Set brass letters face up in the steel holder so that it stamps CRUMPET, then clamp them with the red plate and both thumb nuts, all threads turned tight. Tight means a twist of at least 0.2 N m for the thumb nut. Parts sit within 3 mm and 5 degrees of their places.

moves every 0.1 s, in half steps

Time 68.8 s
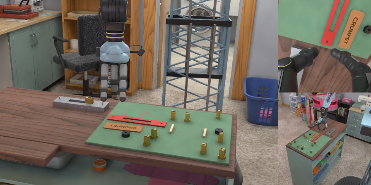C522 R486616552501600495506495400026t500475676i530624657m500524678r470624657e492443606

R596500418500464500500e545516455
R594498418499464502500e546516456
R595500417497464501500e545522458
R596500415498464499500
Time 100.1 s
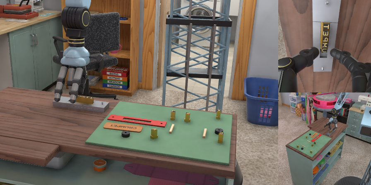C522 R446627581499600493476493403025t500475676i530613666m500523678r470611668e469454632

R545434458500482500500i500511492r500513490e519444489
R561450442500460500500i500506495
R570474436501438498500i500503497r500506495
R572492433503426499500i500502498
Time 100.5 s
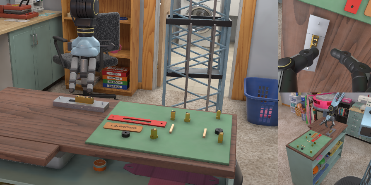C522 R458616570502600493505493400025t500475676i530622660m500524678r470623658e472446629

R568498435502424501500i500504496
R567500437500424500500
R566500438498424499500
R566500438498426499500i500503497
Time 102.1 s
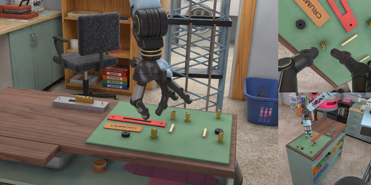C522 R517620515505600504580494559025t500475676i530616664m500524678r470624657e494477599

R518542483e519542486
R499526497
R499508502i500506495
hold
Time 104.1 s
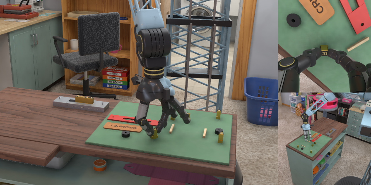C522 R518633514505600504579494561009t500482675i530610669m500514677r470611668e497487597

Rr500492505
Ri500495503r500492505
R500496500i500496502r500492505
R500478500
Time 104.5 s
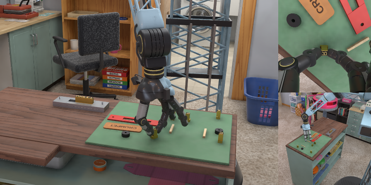C522 R518632514505600504579494561009t500482675i530603673m500514677r470601674e497487597

R498454503i500497501
R483428515500506500500i500497501r500499500e469442520
R464418531500516500500i500496502
R442434550501540498500i500496502r500499500
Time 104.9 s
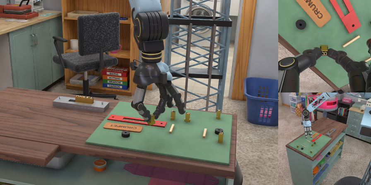C522 R514619517504600503582495557009t500482675i530598675m500514677r470598675e491474601

R430462564501562498500i500496502r500498501
R426484566501574498500e454456551
R428494565501576498500e460462548
R429500566501576498500e467468543
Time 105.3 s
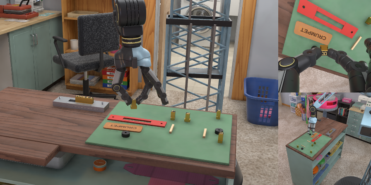C522 R499614531506600500600494508008t500482675i530595676m500514677r470596676e482463612

R431500562501576498500e472464541
R431500562501576498500e476464539
R429498563503576499500e479468534
R430498564502576501500e484466530
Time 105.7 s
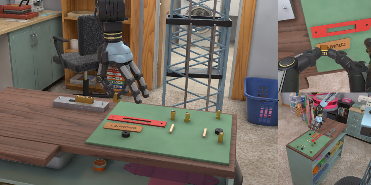C522 R483614545506600497587494452008t500482675i530595677m500514677r470596676e476455620

R430498564502576501500
R431500562500576500500
R429500563500576500500
R430500564503574499500
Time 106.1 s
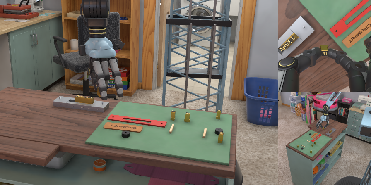C522 R468614559503600494546494411008t500482675i530595677m500514677r470596676e474448626

R431498562503574499500
R430500564500576500500
R425504568499572502500e488488525
R423514568502552501500
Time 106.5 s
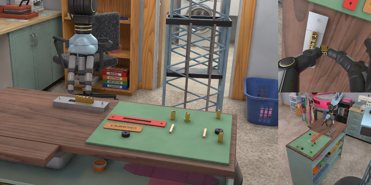C522 R454614571500600494497494400008t500482675i530595677m500514677r470596676e472444631

R430528564502530501500
R455538542500514500500
R482540517
R498526503
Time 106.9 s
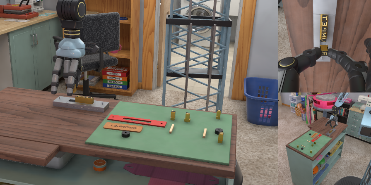C522 R442622582499600494476494403008t500482675i530595677m500514677r470596676e467451636

hold
hold
R500498500
hold
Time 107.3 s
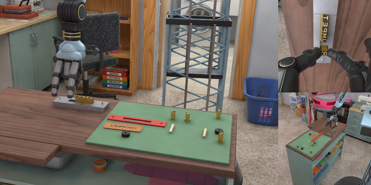C522 R442623582499600494476494403008t500482675i530595677m500514677r470596676e467452636

R500504500
R500508500
R500510500501500498500
R498510499
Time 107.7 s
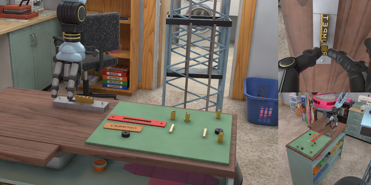C522 R442624582499600495476495403008t500482675i530595677m500514677r470596676e467454636

R500512500499500497500
R502512501
R500510500
R500510500
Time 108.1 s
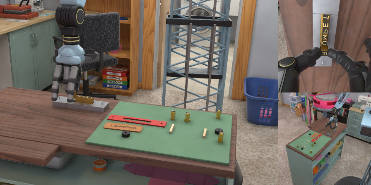C522 R441627582500600494476495403008t500482675i530595677m500514677r470596676e466457637

R500510500
R500510500
R500510500
R503512499
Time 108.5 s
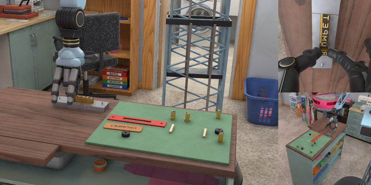C522 R441629582500600494476495403008t500482675i530595677m500514677r470596676e466459636

R503512499
R503510499
R503506499t500511496m500484494r500499500
R503504499
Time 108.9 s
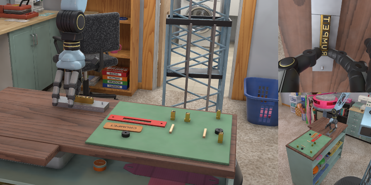C522 R442632582500600494476495403008t500482675i530595677m500514677r470595676e466461636

hold
R500502500
hold
hold
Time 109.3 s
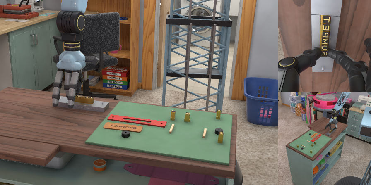C522 R442632582500600494476495403008t500483675i530595677m500514678r470595676e466461635

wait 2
Rt500509496m500486494
R500498500t500504499m500494498
Rt500499500m500500501
Rm500501500
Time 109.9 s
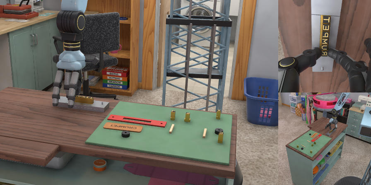C522 R442632582500600494476495403010t500482675i530595677m500515678r470595676e466461635

Rt500499500
Rm500501499
Rt500498499m500501499
R500496500t500494500i500505497m500507500r500506497
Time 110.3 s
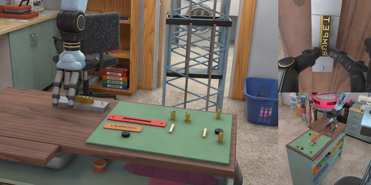C522 R442632582500600494476495403013t500480675i530595677m500517678r470595676e466461635

R500478500t500493500i500517491r500516491
R504456498t500495500i500517491r500520488
R524438485500498500500t500498500i500516490r500519487
R552432473501490498500i500511492r500515490
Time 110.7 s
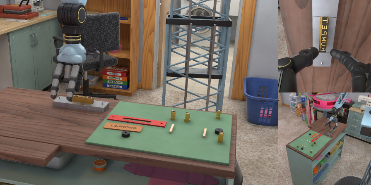C522 R444624581500600494477494403026t500474675i530612667m500523678r470614665e468453635

R580450457503472499500i500509493e531450465
R598474448502454501500i500508493r500505496e531474458
R600492444500438500500r500502498e527492460
R596496447500428500500i500504496e523500465
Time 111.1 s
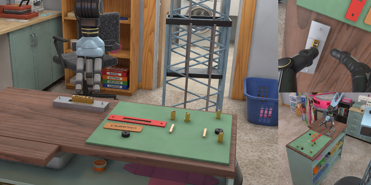C522 R463616570501600495509495401026t500474675i530621660m500523678r470623658e474445627

R592498449500426500500i500505496e520508467
R592500449500426500500
R593500447500426500500i500503497
R594502450500426500500r500501500
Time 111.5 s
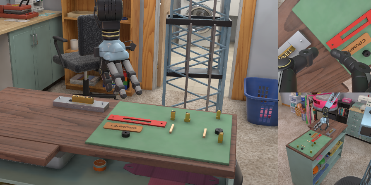C522 R484616559503600497562495422026t500474675i530625657m500523678r470624657e479447619

R592500449498426499500
R591500451498426499500
R592500449500426500500e521526468
R593500447500426500500e522532467
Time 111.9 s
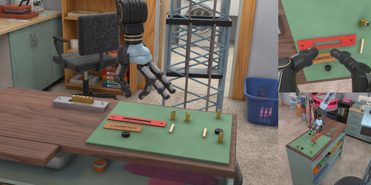C522 R504616548505600499595495468026t500474675i530625657m500523678r470625657e484451611

R593500447500426500500e526532465
R592498449498426499500
R594500450498426499500
R592500446498426499500
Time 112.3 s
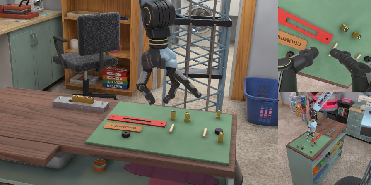C522 R524616537505600502597495524026t500474675i530625657m500523678r470625657e491458603

R592502449500426500500
R592500449500426500500e545534458
R594500450498426499500e548538458
R595500448498428499500e552536458
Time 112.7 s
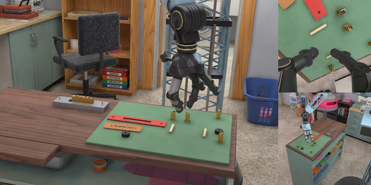C522 R544616526504600505568494573026t500474675i530625657m500523678r470625657e501466594

R599502446498434499500e563538453
R601506443500442500500
R595518448499460502500
R583530455497480501500
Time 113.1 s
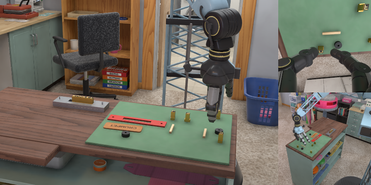C522 R566618514502600506531493595026t500474675i530625657m500523678r470625657e516474583

R549540473e543548479
R519540489e520540492
R501526498498500499500e506520499
Re500506500
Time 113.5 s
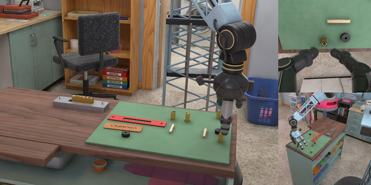C522 R573626510502600506528494596026t500474675i530625657m500523678r470625657e523482580

hold
hold
hold
hold
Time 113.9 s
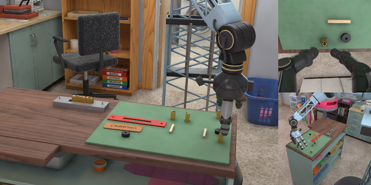C522 R573626510502600506528494596026t500474675i530625657m500523678r470625657e523482580

R489520505t500502501m500496500
R480540508t500506501m500495500
R484536506t500509500m500495500
R496518499t500505500m500495500
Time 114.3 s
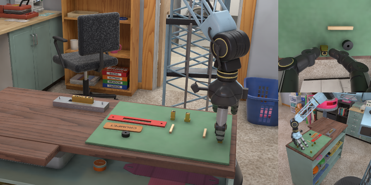C522 R570632511502600506528494596015t500480676i530625657m500518678r470625657e522486581

R500506500t500505500m500495500
Rt500503499i500499501m500495498r500499501
Rt500507497i500494505m500489495r500495504
Rt500511495i500493506m500483492r500493506
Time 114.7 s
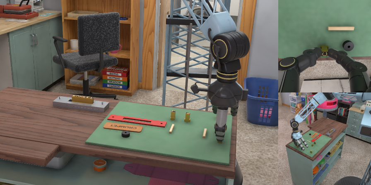C522 R570633511502600506528494596009t500482676i530622660m500515677r470622659e523487581

Ri500492506m500484493r500493506
Rt500511495i500492506m500483493r500492506
R500496500t500511496i500492506r500492506
R500478500i500492505r500492506e491486503
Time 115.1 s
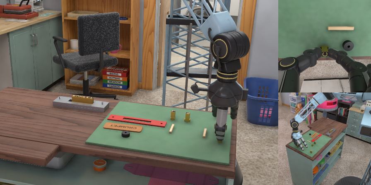C522 R570632511502600506528494596008t500483675i530612667m500515677r470613667e523487581

R498456503i500492505r500492505e482470505
R482430509500504500500i500492505r500492505e468442512
R462418520500510500500i500492505e452426521
R432434536500528500500i500492505r500494503
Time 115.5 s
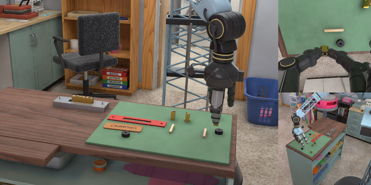C522 R564617514502600505534495594008t500483675i530602673m500515677r470604672e516475584

R408460551501546498500
R400482556503562499500i500496502r500496502e429458548
R401494554503572499500r500495502e433470549
R405500552501574498500
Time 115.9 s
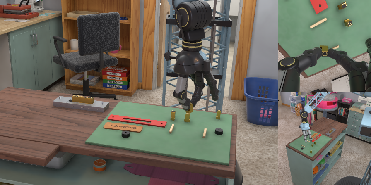C522 R543614526504600503574495567008t500483675i530597676m500515677r470598675e501464594

R404500553501574498500
R404498553503574499500i500499500r500498501
R405498552503574499500e458466544
R407500553502574501500i500498500e460468545
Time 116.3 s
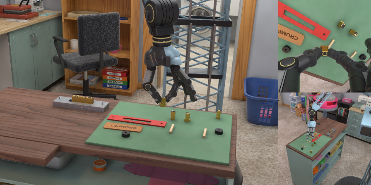C522 R522614537506600501599494516008t500483675i530596676m500515677r470595676e491456603

R405500554502574501500e463470545
R405498552500574500500e467470543
R407500553500574500500e470472540
R407500553502574501500e474474538
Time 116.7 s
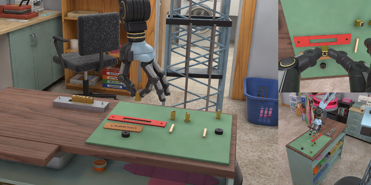C522 R501614549505600497592494460008t500483675i530594676m500515677r470595676e483450613

R407500553502574501500e475478536
R407498553500574500500e479476534
R407498553500574500500
R407500553500574500500
